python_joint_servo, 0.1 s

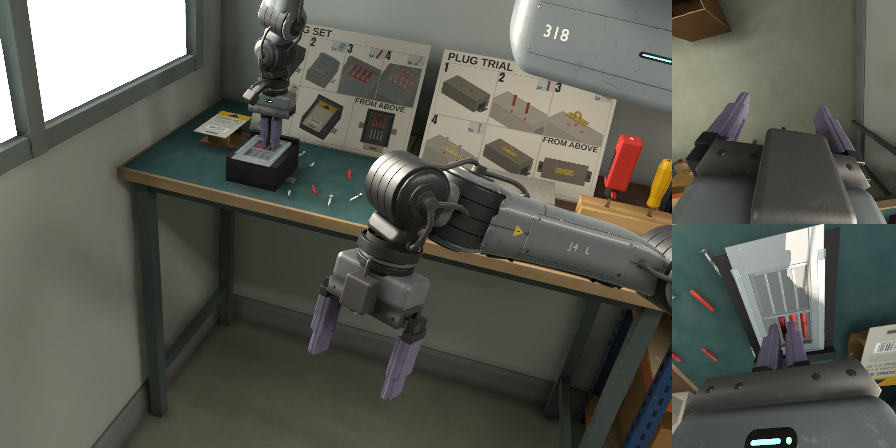R joints -6 105 -93 93 9 12 -112, 0 -688 72, 0 0 -100, 39 -92 0, 11. L joints 27 -5 -48 87 22 -100 26, 512 -44 165, 27 3 -96, 1 -100 -3, 94. Torso joints 542. Base. Camera 964 244 659, -69 -52 -51, -64 76 10
right.servo_j([-0.105, 1.836, -1.628, 1.623, 0.163, 0.214, -1.956])
right.gripper.move(0.011)
left.servo_j([0.467, -0.086, -0.830, 1.520, 0.381, -1.743, 0.451])
left.gripper.move(0.094)
torso.move(0.542)
base.move(0.000, 0.000, 0.000)

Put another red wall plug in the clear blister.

right.servo_j([-0.104, 1.837, -1.629, 1.625, 0.165, 0.210, -1.954])
right.gripper.move(0.022)
